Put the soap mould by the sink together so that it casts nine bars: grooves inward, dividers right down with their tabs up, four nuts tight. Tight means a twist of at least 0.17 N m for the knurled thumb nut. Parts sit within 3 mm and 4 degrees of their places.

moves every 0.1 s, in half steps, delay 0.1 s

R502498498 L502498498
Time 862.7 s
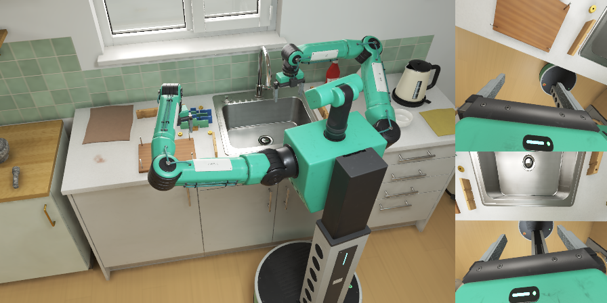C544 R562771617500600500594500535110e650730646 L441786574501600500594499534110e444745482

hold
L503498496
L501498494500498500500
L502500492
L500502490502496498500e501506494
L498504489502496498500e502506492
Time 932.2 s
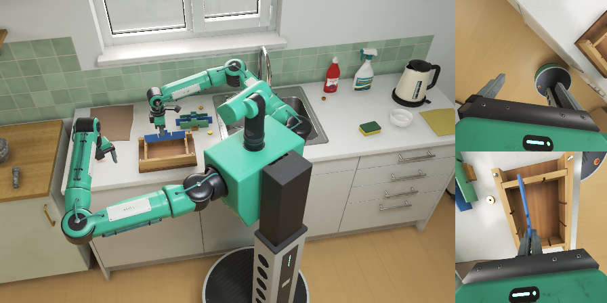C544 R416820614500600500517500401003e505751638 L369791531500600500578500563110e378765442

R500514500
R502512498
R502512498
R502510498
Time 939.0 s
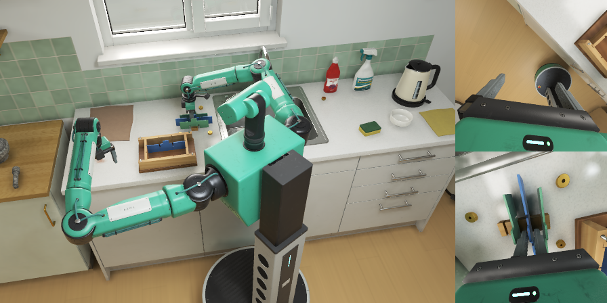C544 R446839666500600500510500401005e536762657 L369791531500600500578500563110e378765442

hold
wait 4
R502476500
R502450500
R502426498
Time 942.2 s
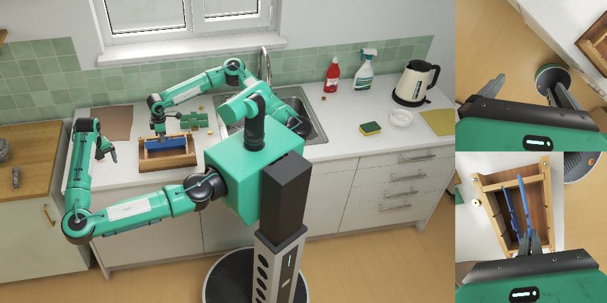C544 R418819602500600500516500401003e504749636 L369791531500600500578500563110e378765442

R500514500
R500518500
R502514500
R502510498
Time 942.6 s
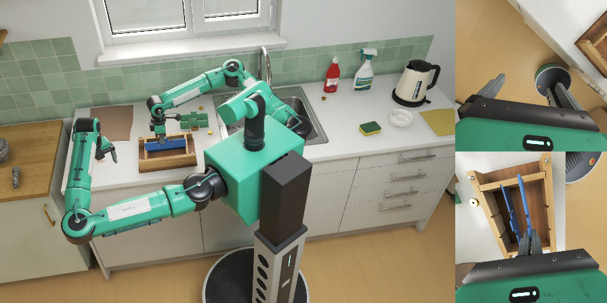C544 R417822602500600500516500401003e503750636 L369791531500600500578500563110e378765442

R502510498
R504512499
R504512501
R504510501
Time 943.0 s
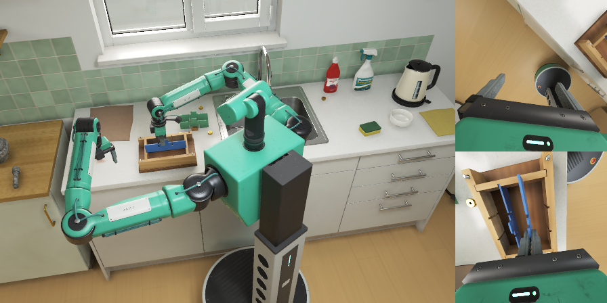C544 R417825602500600500516500401003e503752636 L369791531500600500578500563110e378765442

R502508498
R502504498
hold
hold
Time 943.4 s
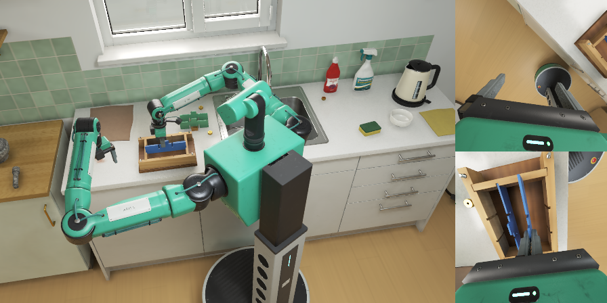C544 R417827602500600500516500401003e502753636 L369791531500600500578500563110e378765442

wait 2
R504512501
R504528499
R504538499
R502538498
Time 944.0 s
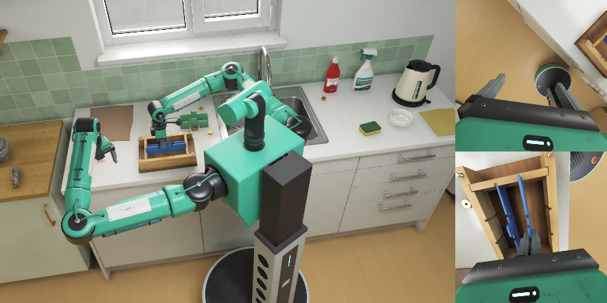C544 R417831602500600500516500401003e502756636 L369791531500600500578500563110e378765442

R502530498
R502520498
R504508501
hold
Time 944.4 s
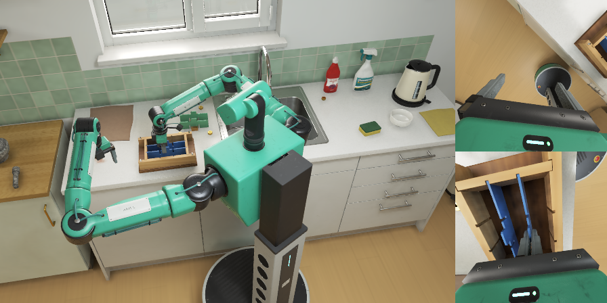C544 R417837602500600500516500401003e501758636 L369791531500600500578500563110e378765442

hold
hold
hold
R502500500500500502515
hold
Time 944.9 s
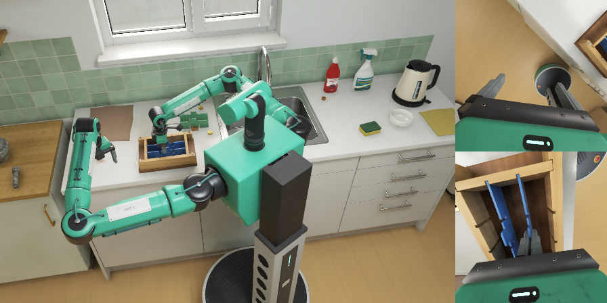C544 R417837602500600500516500401005e501758636 L369791531500600500578500563110e378765442

hold
R504498499
R504486499
R502466498
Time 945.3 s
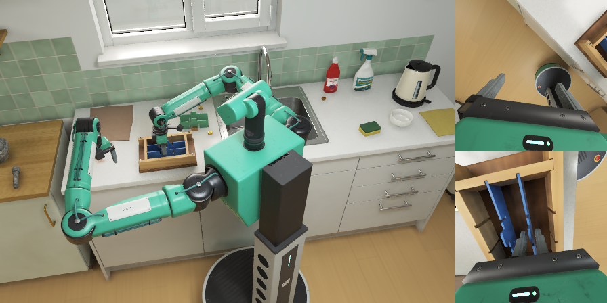C544 R417837602499600500516500401018e501758637 L369791531500600500578500563110e378765442

R504444503e501468494
R507430507
R517434526
R534454556500502498500
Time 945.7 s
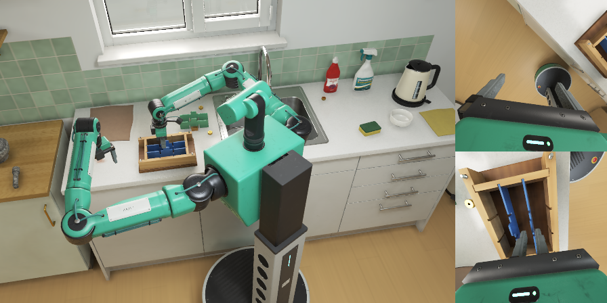C544 R418825603499600500516500401018e503752637 L369791531500600500578500563110e378765442

R548476579
R554490590500502500500
R556496590500502500500
R555498592500504500500
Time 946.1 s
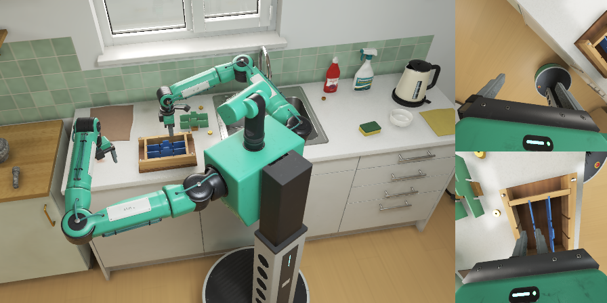C544 R427821620500600500515500401018e514749644 L370791531500600500578500563110e378765442

R556498590500504500500
R556500590
R557498593500504498500
R557498595e553504521
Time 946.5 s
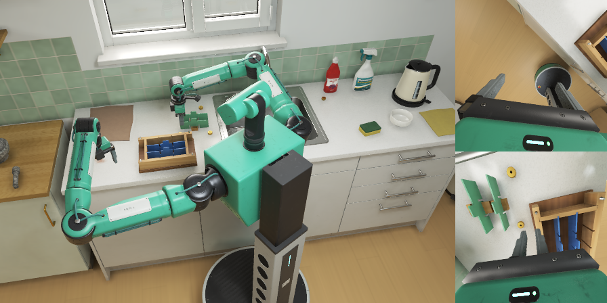C544 R438821639500600500513500401018e528750652 L369791531500600500578500563110e378765442

R552504586500502500500e548504518
R546512576500502500500
R534520556
R519528528502502500500
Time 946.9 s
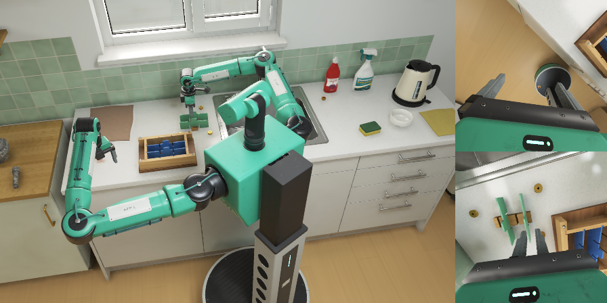C544 R448823657500600499510499401018e540752656 L370791531500600500578500563110e378765442

R509526508
hold
hold
hold
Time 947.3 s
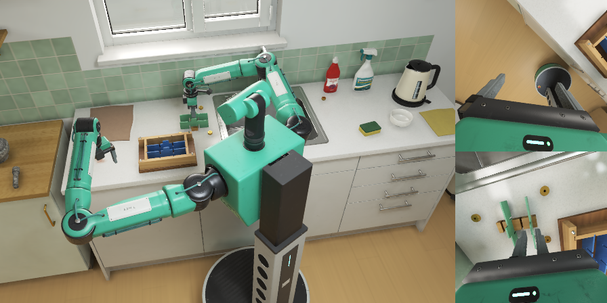C544 R450827659500600500510500400018e542754657 L369791531500600500578500563110e378765442

hold
hold
R500514500
R500528498
R500544498
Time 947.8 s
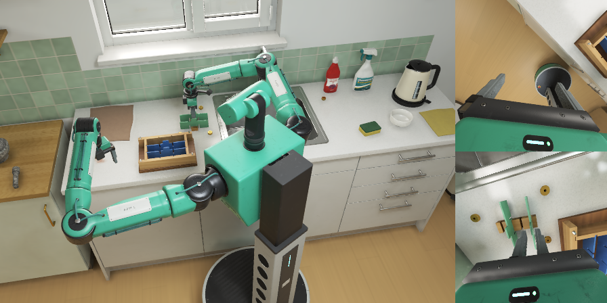C544 R449829659500600500510500400018e541755657 L370791531500600500578500563110e378765442

R502548498
R502540498
R504526499
R504512499
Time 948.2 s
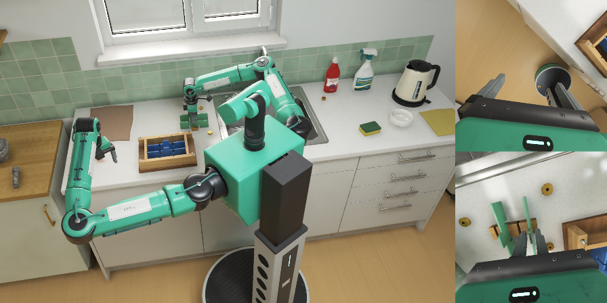C544 R449838659500600500510500400018e540760657 L369791531500600500578500563110e378765442

hold
hold
R502498500500500500482
hold
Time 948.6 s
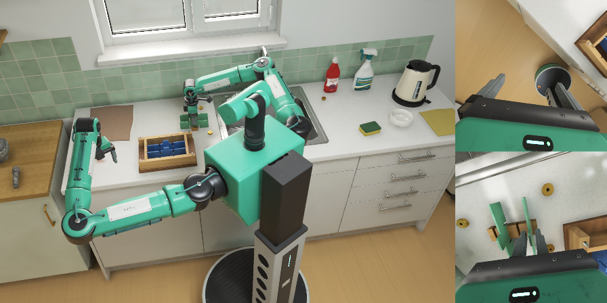C544 R449839659500600500510500400018e540760658 L369791531500600500578500563110e378765442

hold
hold
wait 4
R502476498
R502450500
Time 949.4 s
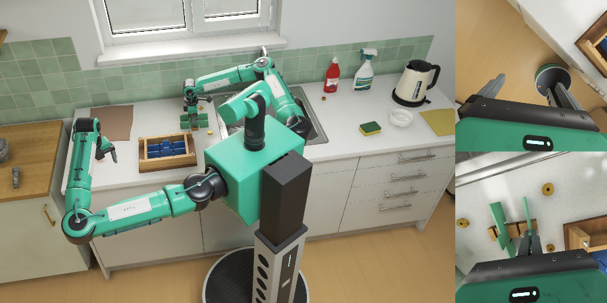C544 R449839659500600500510500400003e540760658 L369791531500600500578500563110e378765442

R502426500
R502416498
R501410494500504500500e500454490
R496416487500512500500
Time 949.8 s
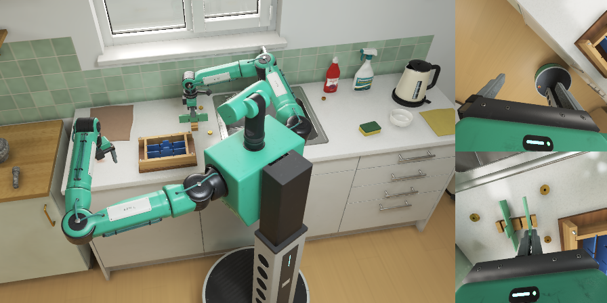C544 R449823659500600500510500400003e541752656 L370791531500600500578500563110e378765442

R485438464500532500500
R475464440500554500500
R468484424500566500500
R469494420500568500500
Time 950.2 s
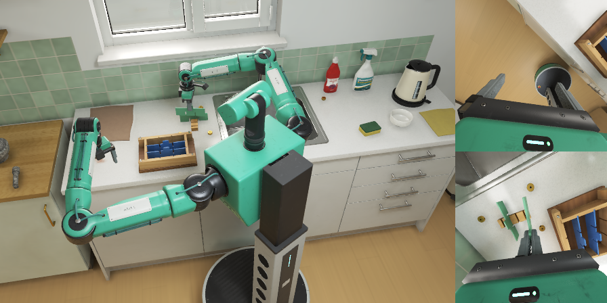C544 R446812652500600500487500401003e538746654 L370791531500600500578500563110e378765442

R469498420500568502500e454480477
R469498420500568502500e450476472
R469498420500570502500
R468498422500570500500
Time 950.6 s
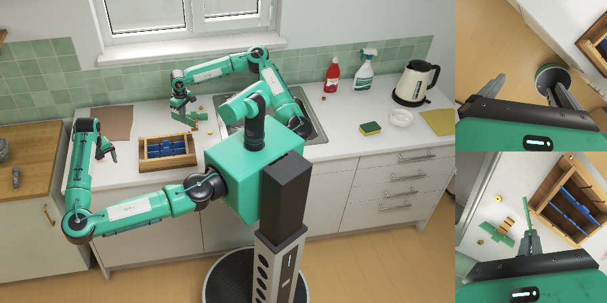C544 R438812635500600500441500419003e529741649 L369791531500600500578500563110e378765442

R466498422500570500500
R468500424500568500500
R471508429500562502500
R477520440500554502500
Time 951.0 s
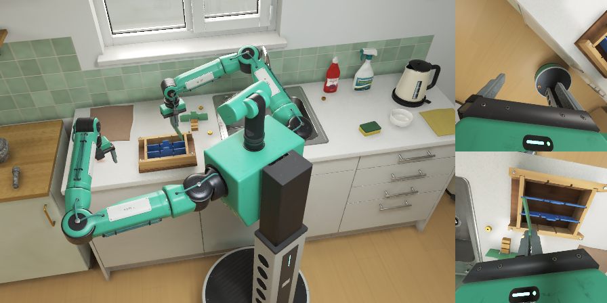C544 R431812618500600500409500458003e519736642 L369791531500600500578500563110e378765442

R487530463500534500500
R497534483500514500500
R503522496
hold
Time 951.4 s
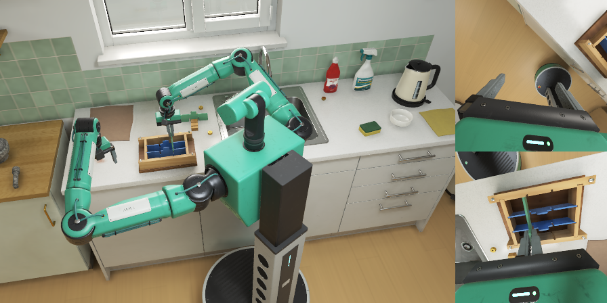C544 R427818610500600500401500483003e512737638 L369791531500600500578500563110e378765442

hold
hold
hold
hold
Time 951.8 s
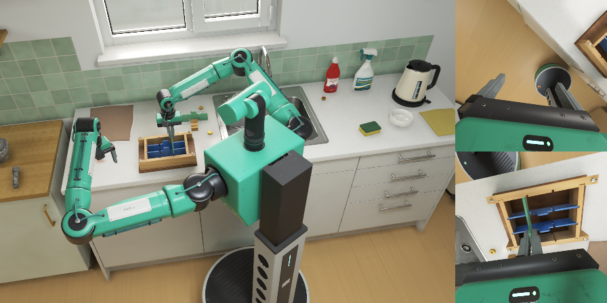C544 R427819610500600500401500483003e512737638 L370791531500600500578500563110e378765442

hold
R502506500
R500514498
R498516498500502500500
R498514498
